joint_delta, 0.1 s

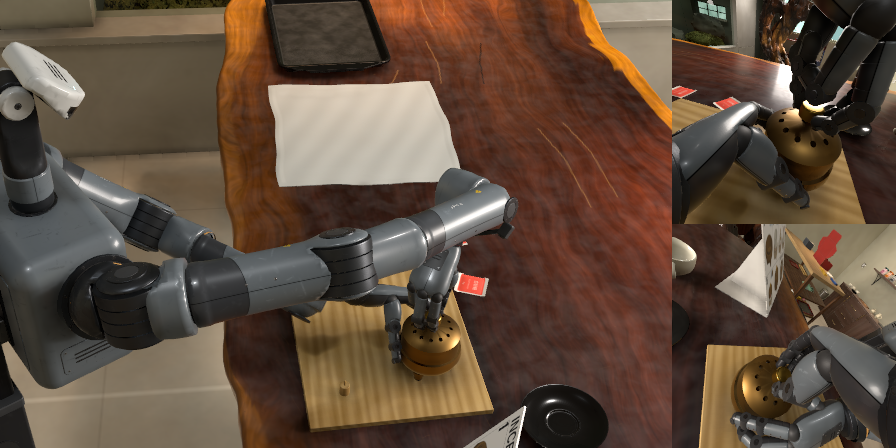R joints 89 48 -103 45 -73 112 -14, 587 -308 916, 1 0 -100, -92 -39 0, 20, tips 16 28 123, 25 64 125, 6 65 124, -14 43 56. L joints 48 -1 -63 68 8 -39 102, 587 -287 836, 0 -73 -68, -100 1 -1, 96, tips 16 13 122, 29 -110 122, 6 -104 126, -17 -100 121. Torso joints 595. Base. Camera -288 -1119 2100, 48 60 -64, 79 -61 3

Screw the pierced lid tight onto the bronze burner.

R452487541401600525689485t504526491i499485495m500488495r500500500 L502496500493501500501493t503475505i502513504m497512501r500500500 B500500500
